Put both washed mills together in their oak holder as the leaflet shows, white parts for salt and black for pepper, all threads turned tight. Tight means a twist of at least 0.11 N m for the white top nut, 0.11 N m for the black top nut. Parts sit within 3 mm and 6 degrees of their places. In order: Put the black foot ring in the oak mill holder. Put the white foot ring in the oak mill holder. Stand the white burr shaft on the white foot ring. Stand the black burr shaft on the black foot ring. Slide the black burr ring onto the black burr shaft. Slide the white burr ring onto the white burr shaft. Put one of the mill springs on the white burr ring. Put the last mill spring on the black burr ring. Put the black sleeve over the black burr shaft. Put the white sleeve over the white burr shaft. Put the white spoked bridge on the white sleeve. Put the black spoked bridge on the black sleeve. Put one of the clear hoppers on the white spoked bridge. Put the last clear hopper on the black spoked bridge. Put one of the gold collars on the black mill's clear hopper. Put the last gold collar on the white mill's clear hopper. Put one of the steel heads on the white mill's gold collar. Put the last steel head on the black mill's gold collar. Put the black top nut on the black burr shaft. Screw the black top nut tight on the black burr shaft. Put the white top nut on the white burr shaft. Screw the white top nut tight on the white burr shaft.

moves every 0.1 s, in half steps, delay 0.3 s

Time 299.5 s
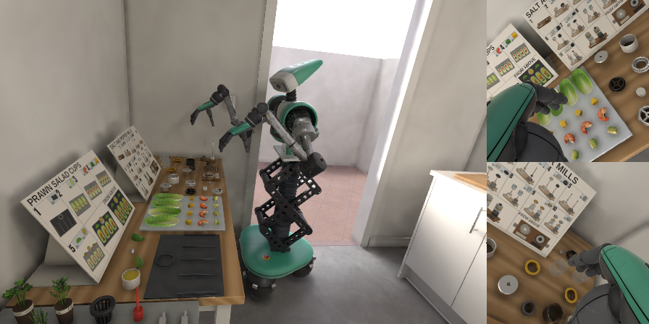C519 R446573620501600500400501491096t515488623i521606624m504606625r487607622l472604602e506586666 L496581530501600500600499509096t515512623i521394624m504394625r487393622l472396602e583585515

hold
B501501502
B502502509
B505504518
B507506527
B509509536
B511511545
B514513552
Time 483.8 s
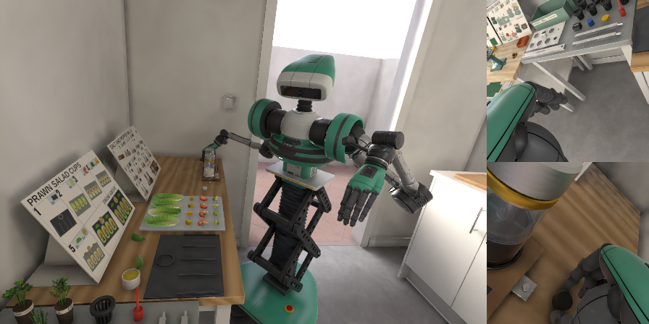C519 R453644655500600500403500474014t515525624i516565625m506543574r490540566l478539559e546600620 L581581408500600501568499573096t515512623i521394624m504394625r487393622l472396602e656585455

Rt500505499i500495498m500500499r500500499l501500499
Rt500507498i501493497m500500497r500500497l501500497
R500488500t500509498i501492498
R500464500m500500497r500500497
R500436493m500500497r500500497l500500498
R500410483i501492498m500500497l500500498
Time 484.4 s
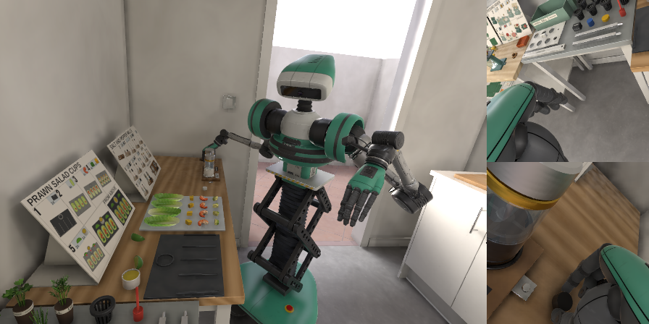C519 R453644655500600500403500474011t515527624i515562625m506544573r490540564l479540557e546600620 L581581408500600501568499573096t515512623i521394624m504394625r487393622l472396602e656585455

R502396474m500500497r500500497l500500498
R502394464t501508499m500500497l500501498
R502398451
R502404441m500500497r500501498l500501498
R504416435
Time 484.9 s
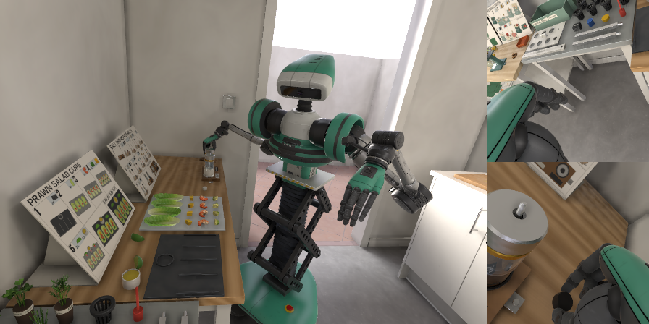C519 R454623650500600500403500474011t514527624i515562626m507544568r490540560l479540554e549595624 L581581408500600501568499573096t515512623i521394624m504394625r487393622l472396602e656585455

R505434434
R503464442m500501499r500502499
R502500461
R500516480
R500512493
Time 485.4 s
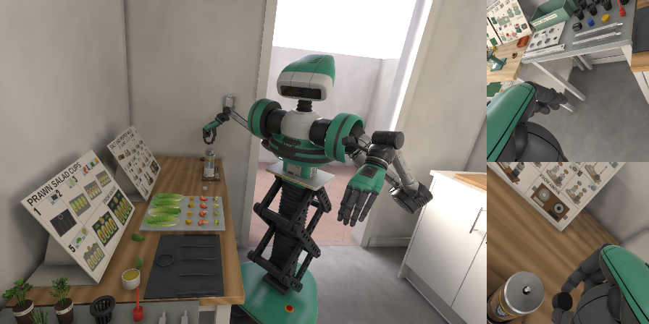C519 R454601634500600500403500474011t515527625i515562626m507544565r490541558l478541552e549591627 L581581408500600501568499573096t515512623i521394624m504394625r487393622l472396602e656585455

hold
hold
hold
R505500494
R510500487
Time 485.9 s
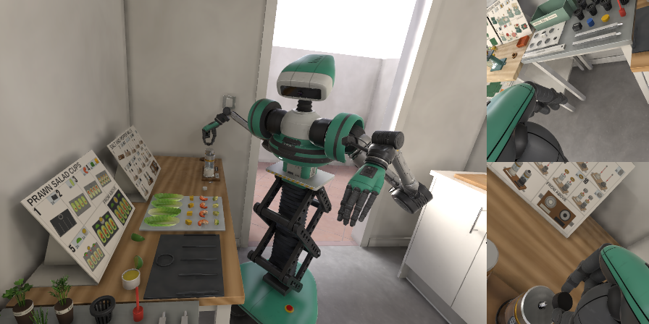C519 R455603630500600500403500474012t515527625i515562626m507545564r490542557l478541552e550593625 L581581408500600501568499573096t515512623i521394624m504394625r487393622l472396602e656585455

R514502485
R511504488
R506506492
R501508498
R500510500
R500510500
